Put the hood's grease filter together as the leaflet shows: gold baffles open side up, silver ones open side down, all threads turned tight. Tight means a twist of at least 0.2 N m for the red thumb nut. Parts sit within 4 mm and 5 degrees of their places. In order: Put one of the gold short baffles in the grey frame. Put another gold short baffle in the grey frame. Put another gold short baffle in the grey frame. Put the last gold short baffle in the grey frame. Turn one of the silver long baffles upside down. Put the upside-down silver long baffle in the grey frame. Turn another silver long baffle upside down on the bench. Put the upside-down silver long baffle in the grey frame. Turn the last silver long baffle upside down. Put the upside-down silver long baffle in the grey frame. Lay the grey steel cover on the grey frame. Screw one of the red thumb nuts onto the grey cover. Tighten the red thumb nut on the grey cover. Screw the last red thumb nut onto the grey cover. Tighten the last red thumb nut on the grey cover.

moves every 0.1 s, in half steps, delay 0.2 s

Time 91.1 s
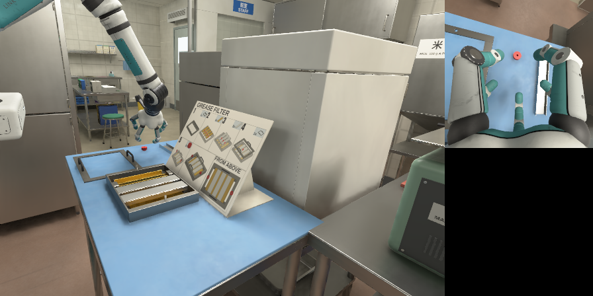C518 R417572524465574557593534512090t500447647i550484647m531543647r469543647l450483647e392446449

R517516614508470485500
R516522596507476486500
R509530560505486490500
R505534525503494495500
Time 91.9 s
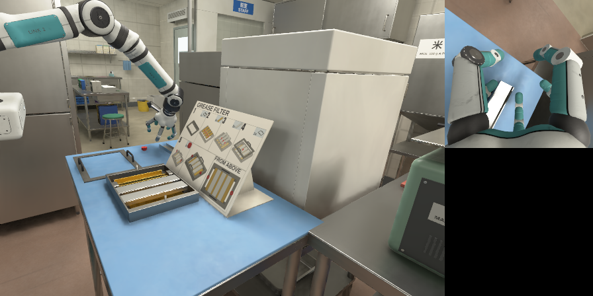C518 R421581556459577550589521541090t500447647i550484647m531543647r469543647l450483647e394468465

hold
hold
R502498496
hold
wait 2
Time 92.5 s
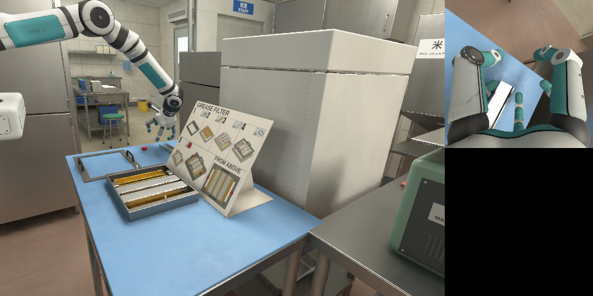C518 R421581556460576550589520541090t500447647i550484647m531543647r469543647l450483647e394468465

R502516496502500499500
R505534496
R505540496
R500532497
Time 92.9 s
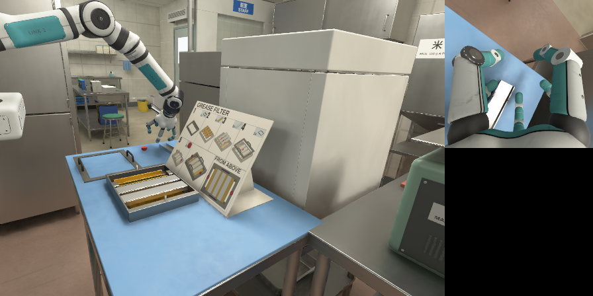C518 R421584555460576550589520541090t500447647i550484647m531543647r469543647l450483647e395469465

R500518497
hold
Rr499500500
R497498497500502500500
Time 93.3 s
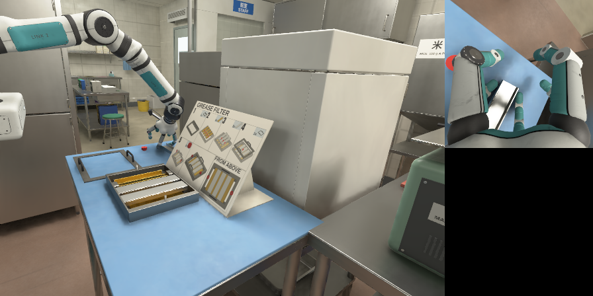C518 R422590555460576551589520541089t500447647i550484647m531543647r470543647l450483646e396474466

Rl499501500
Rr498501500
hold
hold
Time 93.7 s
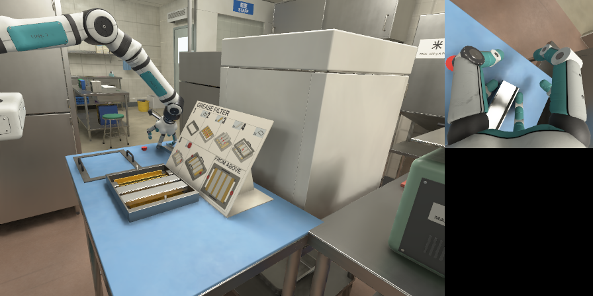C518 R422590555460577551590520540089t500447647i550484647m531543647r470543647l450484646e396474466

R500498497t500503500i497501500m498497500r501497500l503501500
R502498496t500505500i495502500m497496500r502495500l505502500
R503498495t500505500m497496500
R502498493t500505500i495502500m497496500r503496500l505501500
R502500493t500505500i495502500m497496500r503496500l504501500
Rt500502499i496501499r503497499
R500500497t500503499i495502499m497496499r503495499l505502499
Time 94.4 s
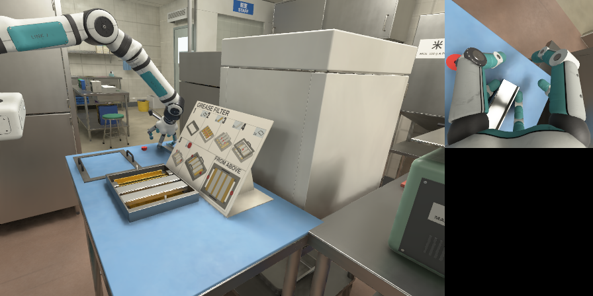C518 R422590555460577551589520540079t500453647i545485647m528539647r472539647l455485646e396474466

Rt500504499i494502499m497495499r504494499l506503499
Rm497496499r503495499
hold
Rt500498501i503499501m502503501r498500501l499502501
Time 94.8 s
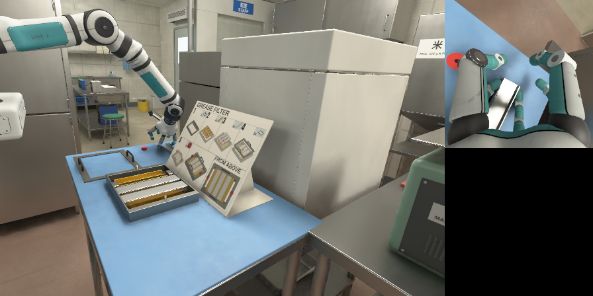C518 R422590555460576551589520540070t500457646i540487646m525534646r475536646l459485646e396474466

R499496498m502503501r497500501l498502501
R494488502
R488480510i502499500r498498500l499502500
R478468524
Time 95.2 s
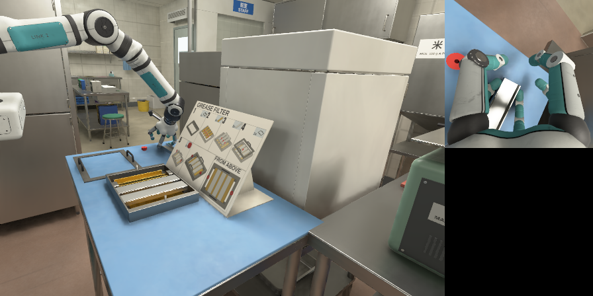C518 R422590555460576551589520540071t500457646i540487647m525535647r474537647l458486647e396474466

R472456535
R465442542r499497499l501502499
R462432545
R462428542r500497499l502503499
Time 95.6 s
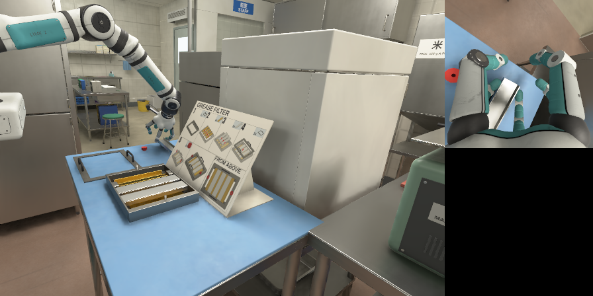C518 R417583561460577551590520540071t500457646i541487647m525535647r474536647l457486647e393471467

R465426540
R470422533l503503499
R479422525r501497499
R493424516500506500500
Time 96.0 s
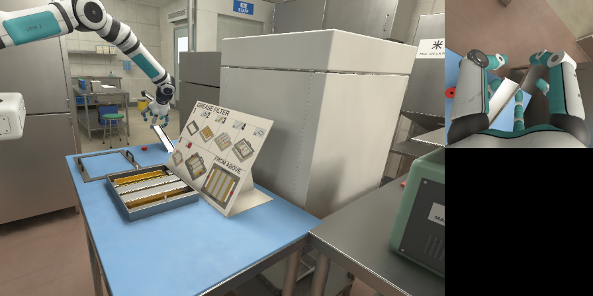C518 R410568571461577551590520540071t500457646i541487647m525535647r473536647l457486647e386464469

R508434509500516500500r501496499l503503500
R523448502500528500500
R532462494500538500500l503504500
R534472484502542499500
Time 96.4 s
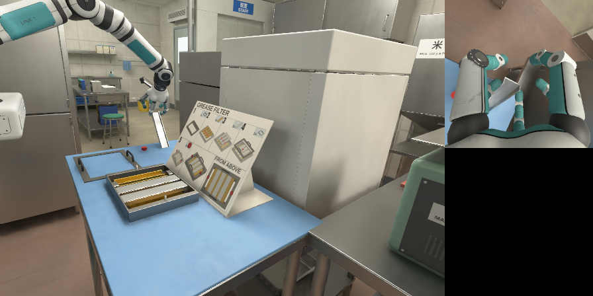C518 R410552574467577555594520529071t500457646i541486647m525535647r474536646l458486647e382454466

R532476470502540499500l503504499
R527480448500530500500
R524486430500520500500r500495500
R521492417
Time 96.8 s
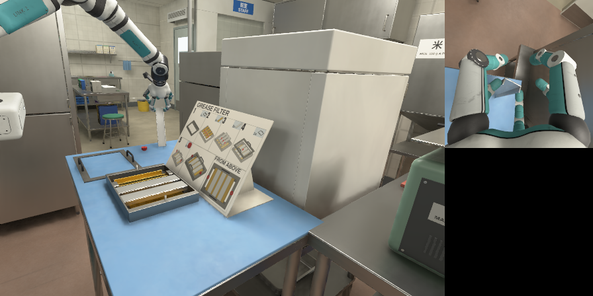C518 R418548569483576562598520503071t500457646i541486647m525535647r475536646l459486647e379444459

R520498412500502500500
R519506414
R519514414r498495499
R517524415
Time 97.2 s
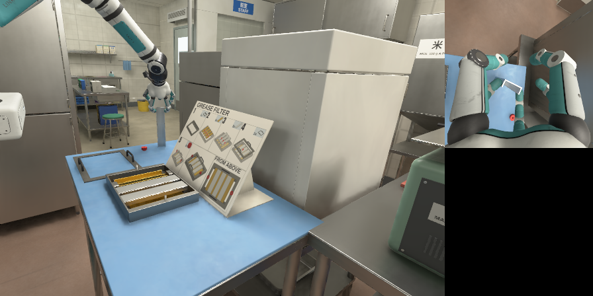C518 R422547553486576563598519499070t500457646i541486647m525535647r476536647l459486646e379438452

R518532419
R516540423r497495500
R516548429
R513556434l501505500
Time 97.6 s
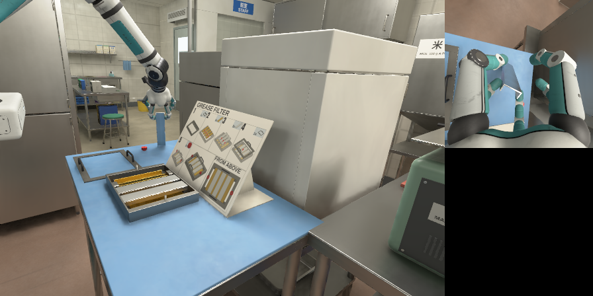C518 R426553536486576563598519499070t500457646i541486647m525535647r475536646l459486646e382435445

R512562440
R511568448r499494499
R509572458
R506576466
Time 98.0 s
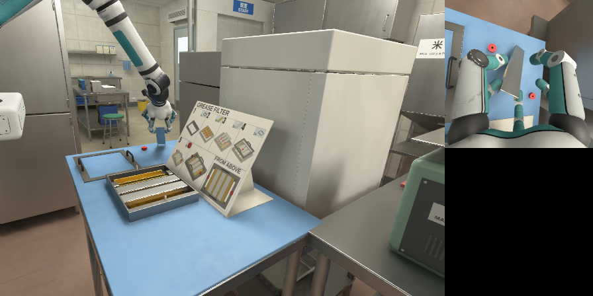C518 R429568522485576563598520499071t500457646i541486647m525535647r474536647l458486647e390439443

R506578474
R503572482
R501558489
R500538494l503506499
